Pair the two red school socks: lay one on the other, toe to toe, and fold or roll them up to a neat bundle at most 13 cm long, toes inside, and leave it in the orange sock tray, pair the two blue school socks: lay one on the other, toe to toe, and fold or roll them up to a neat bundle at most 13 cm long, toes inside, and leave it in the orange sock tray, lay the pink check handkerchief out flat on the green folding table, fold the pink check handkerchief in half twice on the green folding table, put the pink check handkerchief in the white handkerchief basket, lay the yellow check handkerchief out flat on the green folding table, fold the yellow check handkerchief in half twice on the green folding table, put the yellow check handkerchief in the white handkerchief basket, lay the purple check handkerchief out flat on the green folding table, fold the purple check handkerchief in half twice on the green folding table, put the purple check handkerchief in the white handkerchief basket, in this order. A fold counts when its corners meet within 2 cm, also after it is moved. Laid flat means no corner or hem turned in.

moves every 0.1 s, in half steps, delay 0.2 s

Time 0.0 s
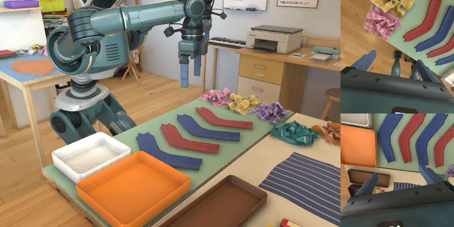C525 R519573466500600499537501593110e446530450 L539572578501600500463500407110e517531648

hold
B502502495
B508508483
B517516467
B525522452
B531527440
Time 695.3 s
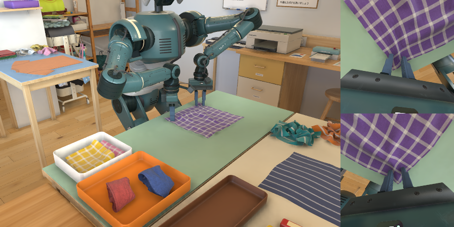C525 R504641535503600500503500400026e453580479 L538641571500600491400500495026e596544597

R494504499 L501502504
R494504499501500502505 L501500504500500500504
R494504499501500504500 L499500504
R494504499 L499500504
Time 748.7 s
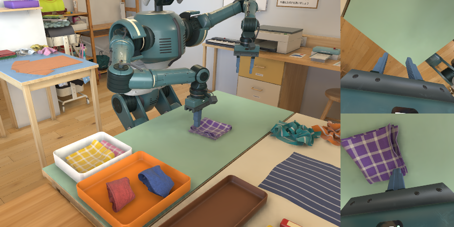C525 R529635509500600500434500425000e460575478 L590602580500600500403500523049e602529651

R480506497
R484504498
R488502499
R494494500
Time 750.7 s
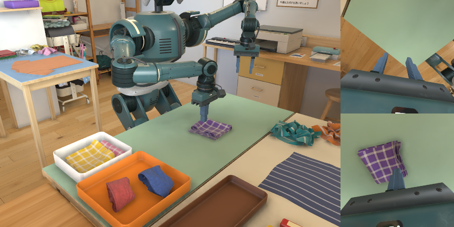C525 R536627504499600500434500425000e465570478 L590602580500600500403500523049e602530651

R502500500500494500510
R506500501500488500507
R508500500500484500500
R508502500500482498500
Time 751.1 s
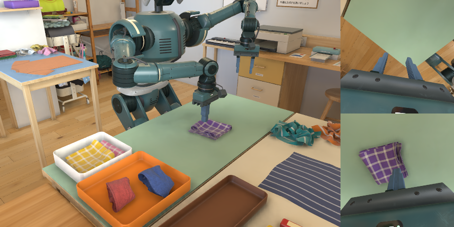C525 R536627504500600500435500424003e466570478 L590602580500600500403500523049e602530651

R508502500500476498500
R508502500500472500504
R510504501500470500500
R510504501500466500503
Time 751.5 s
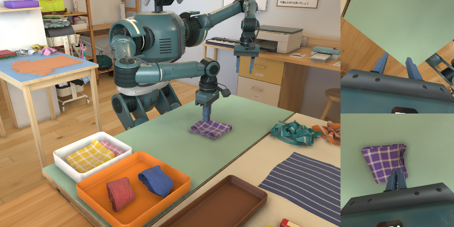C525 R538628504500600500447500415004e467571478 L590602580500600500403500523049e602530652

R511504499500464500500
R511504499500464500500
R511506499500464500500
R511506499500466500504
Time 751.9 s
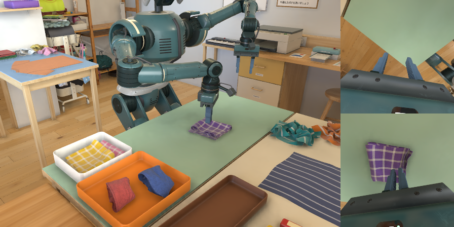C525 R540628504500600500470500405008e469571479 L590602580500600500403500523049e602530652

R509506498500466498500
R507508496500464498500
R507508496500464500500
R507508496500466500503
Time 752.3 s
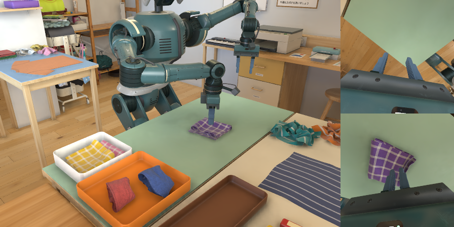C525 R542629504500600500496500400012e471571479 L590602580500600500403500523049e602530651

R505508495500464500500
R505508495500462500500
R505510495500460500500
R505510495500462498503
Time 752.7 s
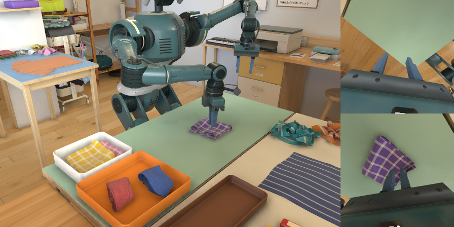C525 R544631503500600500519500402015e472571480 L590602580500600500403500523049e602530651

R505512495500462498500
R504512493500462500500
R503512495500462500500
R503512497500462500500
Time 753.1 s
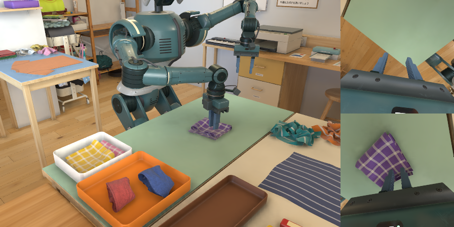C525 R545633502500600500550500414018e473572480 L590602580500600500403500523049e602530651

R501510496500468500500
R499508498500478500503
R499506498
R499504498500496500500
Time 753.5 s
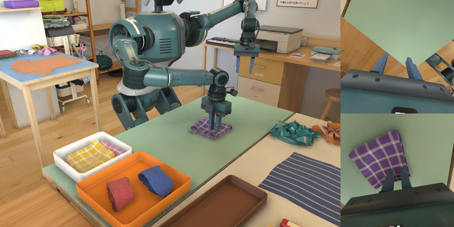C525 R546636501499600500572501430018e474573480 L590602580500600500403500523049e602530651

R499504498
hold
R497502497
R495500495
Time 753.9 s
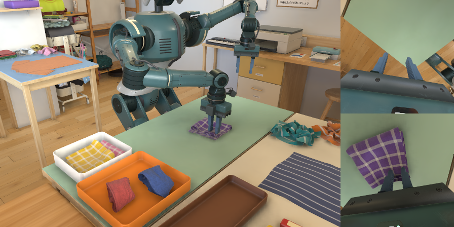C525 R545637500499600500576501434021e474573480 L590602580500600500403500523049e602530651

R494500492
R492500492
R490500491
R490502491
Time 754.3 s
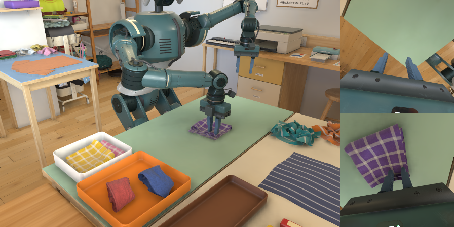C525 R544637499499600500575501434021e472573480 L590602580500600500403500523049e602530651

R492502490
R492504490500500500497
R492504492
R491506494
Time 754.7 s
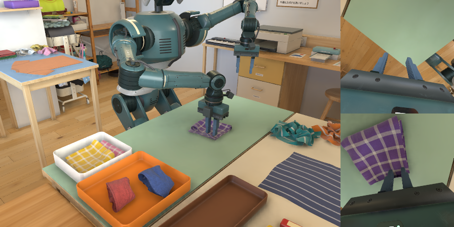C525 R543638498499600500575501434021e470573479 L590602580500600500403500523049e602530652

R493508494e494496499
R497510495
R499510498
R500510500
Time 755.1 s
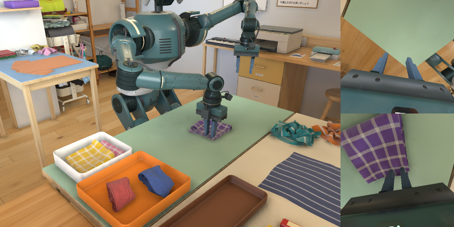C525 R541639496499600500575501434018e468573479 L590602580500600500403500523049e602529651

R500510500500502500503
R498510500500502500503
R498510500500500500500
hold
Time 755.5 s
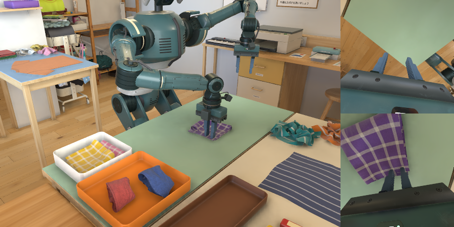C525 R541640496500600500575500434020e468573479 L590602580500600500403500523049e602529651

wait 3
R498504500
R498498500500500502503
R500490500
R500482502
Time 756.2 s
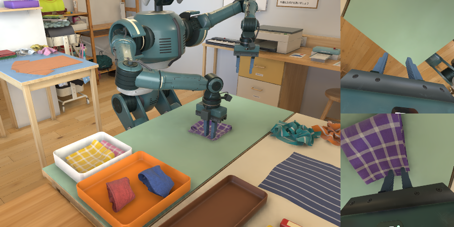C525 R541639495500600500575500434021e468573479 L590602580500600500403500523049e602529651

R500476502
R499476504500500500505
R498480508
R496484509500500500505
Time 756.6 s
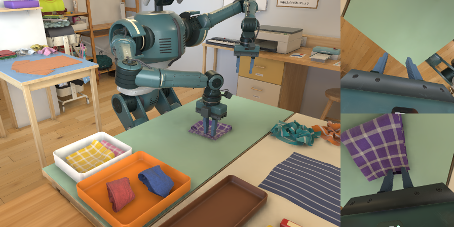C525 R541637496500600500575500434023e468571479 L590602580500600500403500523049e602529651

R490486514
R487486519500500500505
R484488523
R483490525500500500505
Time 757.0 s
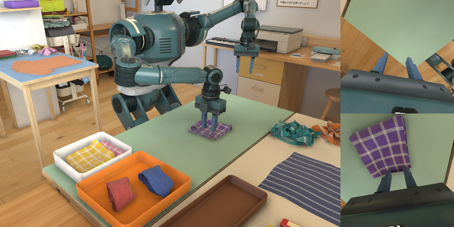C525 R539632498500600500575500434033e467570478 L590602580500600500403500523049e602529651

R483492527
R483496527
R484498523
R482500522
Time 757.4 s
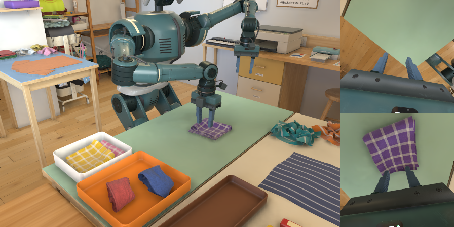C525 R536630503500600499575500434043e465569478 L590602580500600500403500523049e602529651

R482502522502500500500
R484504521502500500503
R487504519
R487504517
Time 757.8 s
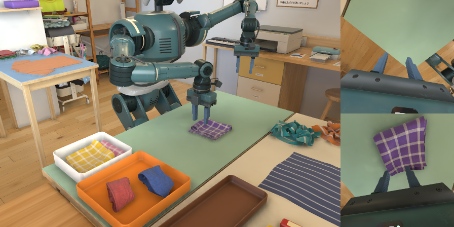C525 R532630508500600500575500434043e463569478 L590602580500600500403500523049e602529651

R490504514
R494504509
R497502505
hold
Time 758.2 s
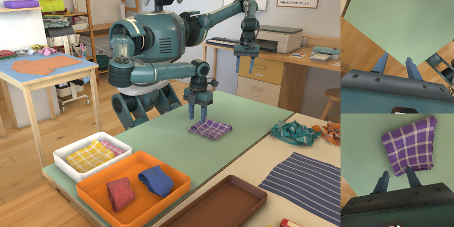C525 R529631511500600500575500434046e462570478 L590602580500600500403500523049e602529651

hold
hold
R499502496500500500497
R498506493500500500494
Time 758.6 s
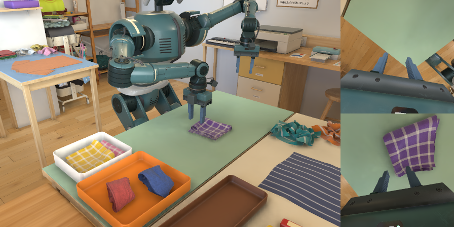C525 R529631512500600500575500434046e462570478 L590602580500600500403500523049e602529651

R496510491
R497512489500500500497
R496514491
R498514493
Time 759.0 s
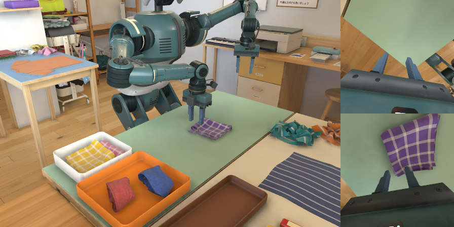C525 R528632511500600500575500434040e461571478 L590602580500600500403500523049e602529651

R500514494
R500514494
R501514496
R500510498
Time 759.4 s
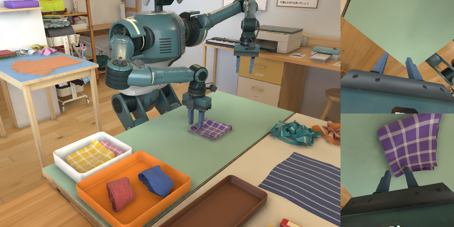C525 R528635509500600500575500434037e460572478 L590602580500600500403500523049e602529651

R500506500
hold
hold
R500500500500500500463
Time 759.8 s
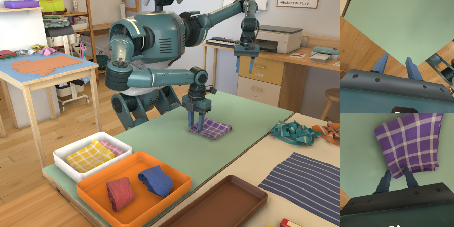C525 R528637509500600500575500434037e460573478 L590602580500600500403500523049e602529651

hold
hold
hold
hold
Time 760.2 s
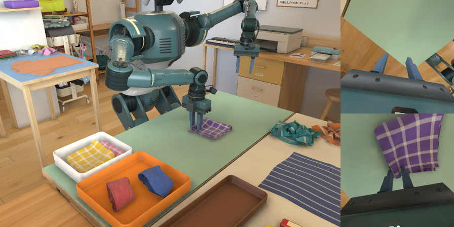C525 R528637509500600500575500434019e460573478 L590602580500600500403500523049e602529651

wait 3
R499498498
R497498497
R495498497
R495498497
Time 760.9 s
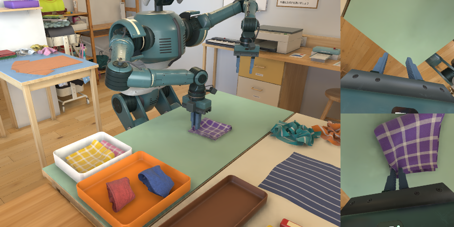C525 R528637509500600500575500434009e460573478 L590602580500600500403500523049e602529651

R495498497
R495498497
R494498499
R496498499
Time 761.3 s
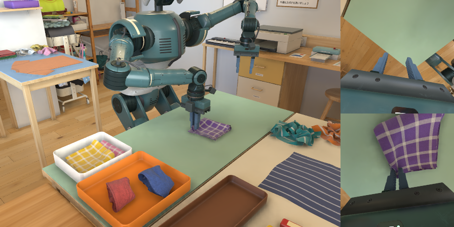C525 R527637508500600500575500434009e458572478 L590602580500600500403500523049e602529651

hold
R499500498
hold
hold
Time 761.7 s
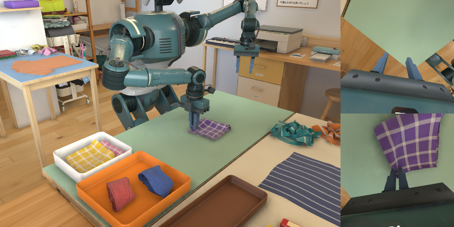C525 R526637508500600500575500434009e457572478 L590602580500600500403500523049e602529651

R502502500500500500510
R502502500500500500515
R502502500
R502502500500500500511
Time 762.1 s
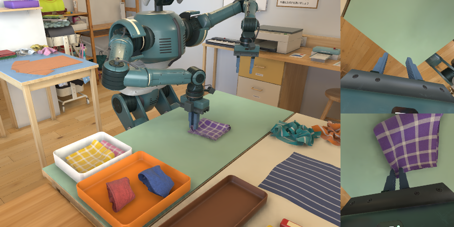C525 R526637507500600500575500434011e457572478 L590602580500600500403500523049e602529651

hold
R501500502500500500514
R501498504
R501496504
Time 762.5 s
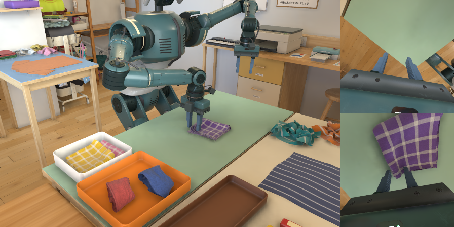C525 R526637507500600500575500434035e458572478 L590602580500600500403500523049e602529651

R503498505498500500500
R504500507e510496501
R506500510499498498500e510496501
R506500508497496495500e506494500
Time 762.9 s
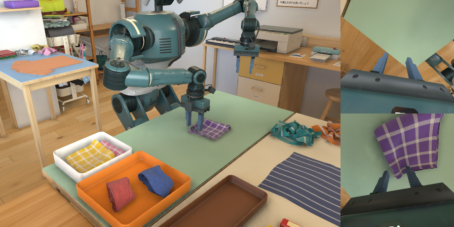C525 R526637508500600500575500434047e458572478 L590602580500600500403500523049e602529651

R506500510e504498499
R506498510497498497500
R506500510497498497500
R504500507499498498500
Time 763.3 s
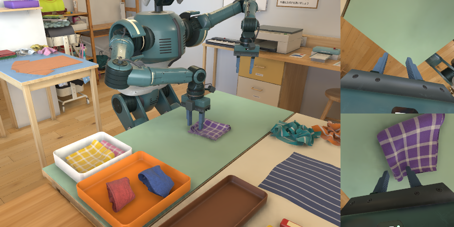C525 R528637510502600498576497436047e460571478 L590602580500600500403500523049e602530651

R503500503
hold
hold
hold
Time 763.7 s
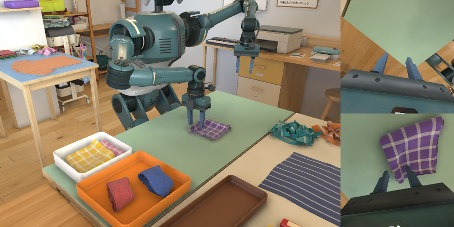C525 R529637512504600496577495437047e461572478 L590602580500600500403500523049e602529651

R500504500
R500508500
R500510500
R500512500
R498512500
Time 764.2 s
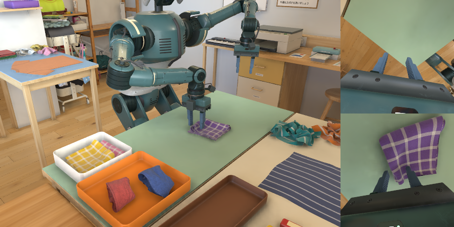C525 R529638512504600497577495437047e461572478 L590602580500600500403500523049e602529651

R498512500498500500500
R500510500
R500508502
R500506500
